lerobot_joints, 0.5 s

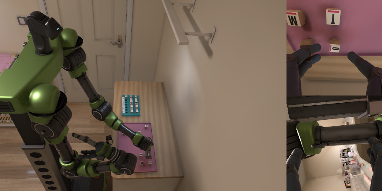R joints 17 0 129 0 108 0, 176 -251 581, -95 29 -11, 10 -3 -99, 126, tips 0 -75 146, 12 74 147, -12 74 147. L joints -32 24 52 139 84 127, 580 13 62, 24 -4 -97, 13 99 -1, 53, tips 0 35 145, 12 -34 147, -12 -35 147. Torso joints 785. Base. Camera 348 -781 1410, 12 71 -69, 99 -7 10
{"right_j1.pos": 17.3, "right_j2.pos": -0.1, "right_j3.pos": 128.8, "right_j4.pos": 0.0, "right_j5.pos": 107.6, "right_j6.pos": 0.2, "right_grip.pos": 100, "right_thumb_x.pos": 0.0, "right_thumb_y.pos": -74.8, "right_thumb_z.pos": 145.6, "right_index_x.pos": 11.5, "right_index_y.pos": 73.6, "right_index_z.pos": 146.7, "right_middle_x.pos": -11.5, "right_middle_y.pos": 73.6, "right_middle_z.pos": 146.7, "left_j1.pos": -31.6, "left_j2.pos": 24.1, "left_j3.pos": 51.9, "left_j4.pos": 138.9, "left_j5.pos": 84.5, "left_j6.pos": 126.8, "left_grip.pos": 42, "left_thumb_x.pos": 0.0, "left_thumb_y.pos": 35.3, "left_thumb_z.pos": 145.2, "left_index_x.pos": 11.5, "left_index_y.pos": -34.0, "left_index_z.pos": 146.5, "left_middle_x.pos": -11.5, "left_middle_y.pos": -34.6, "left_middle_z.pos": 146.8, "t1.pos": 784.7, "forward.pos": 0.0, "left.pos": 0.0, "turn_left.pos": 0.0}

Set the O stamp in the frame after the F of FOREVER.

{"right_j1.pos": 17.3, "right_j2.pos": -0.2, "right_j3.pos": 128.8, "right_j4.pos": 0.0, "right_j5.pos": 107.6, "right_j6.pos": 0.2, "right_grip.pos": 100, "right_thumb_x.pos": 0.0, "right_thumb_y.pos": -74.8, "right_thumb_z.pos": 145.6, "right_index_x.pos": 11.5, "right_index_y.pos": 73.6, "right_index_z.pos": 146.8, "right_middle_x.pos": -11.5, "right_middle_y.pos": 73.6, "right_middle_z.pos": 146.8, "left_j1.pos": -31.4, "left_j2.pos": 26.2, "left_j3.pos": 44.5, "left_j4.pos": 139.0, "left_j5.pos": 80.5, "left_j6.pos": 130.6, "left_grip.pos": 19, "left_thumb_x.pos": 0.0, "left_thumb_y.pos": 22.5, "left_thumb_z.pos": 145.3, "left_index_x.pos": 11.5, "left_index_y.pos": -22.6, "left_index_z.pos": 146.6, "left_middle_x.pos": -11.5, "left_middle_y.pos": -22.9, "left_middle_z.pos": 146.9, "t1.pos": 784.7, "forward.pos": 0.0, "left.pos": 0.0, "turn_left.pos": 0.0}
